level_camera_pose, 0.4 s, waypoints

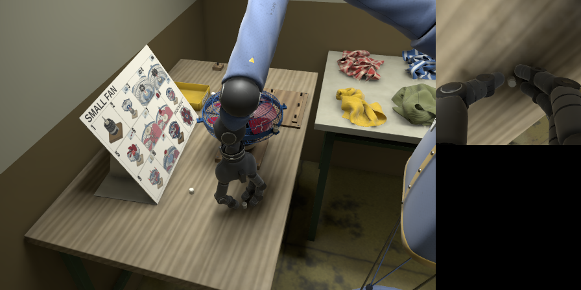R 31 770 709, 10 99 4, 92 -10 38, 20, tips 0 -18 174, 15 19 177, -15 31 178. Base. Camera 782, -3 62 78, 100 4 0
R508692427510599504592490538020t500500500i500500500m500500500 B500500500

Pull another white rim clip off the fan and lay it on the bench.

R508688428510599504592490538033t500485504i500504501m500492500
